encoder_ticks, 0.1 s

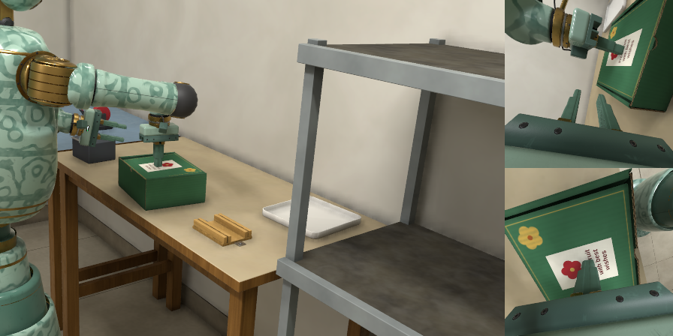R joints 88 21 -95 89 -128 98 -35, 491 -76 906, 0 0 -100, -96 28 0, 0. L joints 69 41 -108 133 -7 -86 35, 443 56 977, 88 -42 -20, -20 4 -98, 30. Torso joints 335. Base. Camera -592 -1501 1472, 69 65 -30, 70 -71 8
3046,2292,963,3058,591,3158,1647,0,2834,2510,814,3561,1968,1064,2445,30,335,0,0,2048

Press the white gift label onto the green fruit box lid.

3052,2292,963,3063,595,3164,1647,0,2833,2510,814,3562,1968,1063,2444,30,335,0,0,2048
